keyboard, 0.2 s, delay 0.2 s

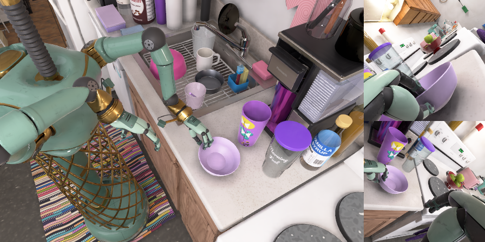R -112 561 371, 0 100 0, 96 0 -29, 81, tips 13 -10 103, 18 89 104, 3 90 105. L 76 747 470, 28 89 -36, -76 43 48, 0, tips 13 -36 102, 18 -45 104, 4 -47 103. Camera 1704, 0 79 62, 100 0 0

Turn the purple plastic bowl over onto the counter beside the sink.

L> f3
